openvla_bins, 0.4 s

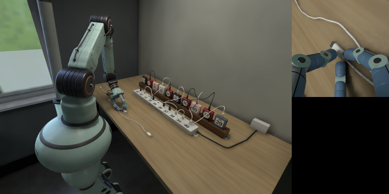R -156 77 972, 42 90 -15, -46 35 82, 14, tips 0 -15 147, 13 8 147, -13 8 147. Base. Camera 556, 3 -88 -48

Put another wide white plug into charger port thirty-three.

129 131 128 128 128 128 26 128 128 128 128 128 128 128 128 128 128 128 128
